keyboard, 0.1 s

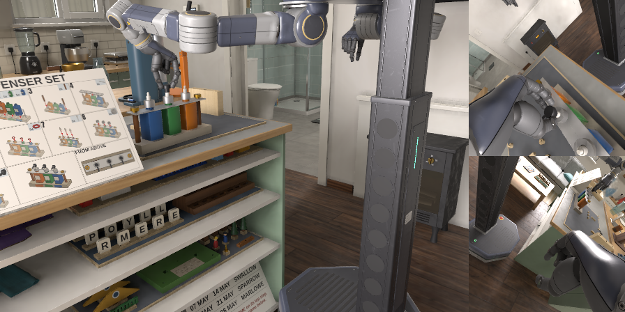R 506 152 1719, 0 100 0, -67 0 -74, 18, tips 15 24 124, 15 70 126, 7 43 74, -10 40 66, -21 39 59. L -217 170 1243, -1 100 0, -81 -1 -58, 20, tips 15 -28 124, 24 -62 125, 6 -64 125, -10 -43 56, -22 -41 51. Base. Camera 1247, -1 32 95, 100 3 0

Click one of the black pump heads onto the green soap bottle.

R> x1 L> r7 w1 z7 thumb 0 1 0 index 0 -2 0 ring 0 1 1
